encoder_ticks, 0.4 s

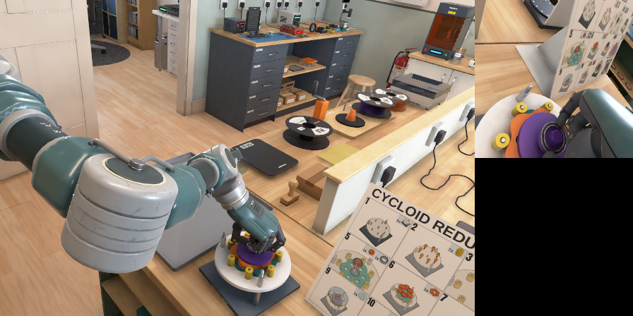R joints 96 88 -119 117 -140 74 -76, 423 -455 105, 1 0 -100, 50 -86 0, 21, tips 17 22 106, 17 71 107, 6 45 62, -11 42 56, -22 42 51. Torso joints 773. Base. Camera -46 -775 659, 65 56 -51, 70 -70 12
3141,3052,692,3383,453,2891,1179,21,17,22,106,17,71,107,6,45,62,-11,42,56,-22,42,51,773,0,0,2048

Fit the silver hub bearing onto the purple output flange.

3132,3048,687,3374,446,2879,1186,6,16,28,104,17,64,105,6,45,62,-11,43,56,-22,42,51,773,0,0,2048
